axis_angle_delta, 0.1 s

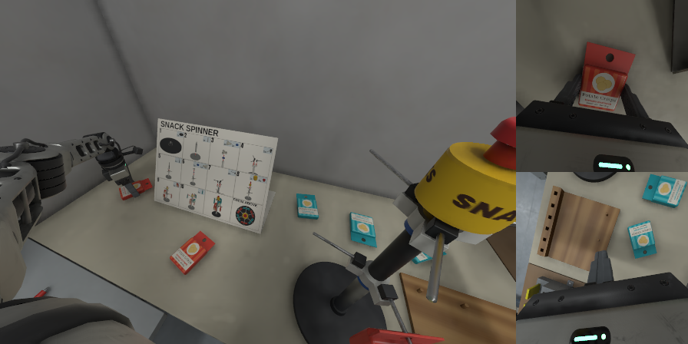R 415 -414 163, -21 37 -91, 87 50 0, 0. L 404 657 14, 4 -3 -100, -52 -86 0, 70. Base. Head 20 40. Camera 120 29 503, 72 26 -64, 34 -94 0

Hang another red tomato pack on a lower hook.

right position: 0.0 0.0 0.0; gripper: 0.0
left position: 0.0 0.0 0.0; rotation: 0.74 0.04 -0.67 0.1; gripper: 5.9
base: 0.0 0.0 0.0
